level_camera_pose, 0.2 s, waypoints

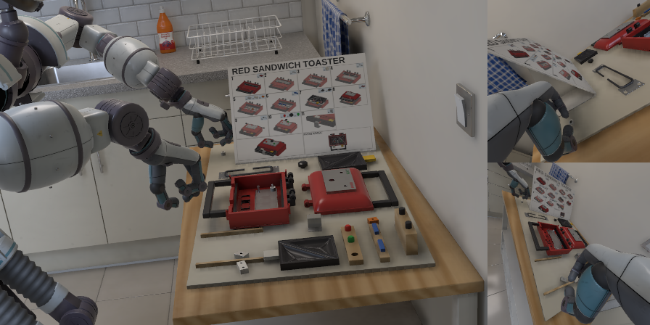R -194 577 1318, 2 100 1, 75 -2 66, 3, tips 24 41 134, 27 75 135, 9 54 93. L -165 714 2054, 10 100 0, -100 10 -1, 7, tips 24 -38 133, 26 -78 135, 9 -54 92. Base. Camera 754, -4 35 93, 99 11 0
R452644580502600501575498566003t500500500i500500500m500500500 L459679764510600500400510499007t500500500i500500500m500500500 B500500500

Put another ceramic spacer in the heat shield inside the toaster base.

R449643575500600499576500565003t500501500m500500499 L462679764510599501401510494009t500501501i500498500m499500501
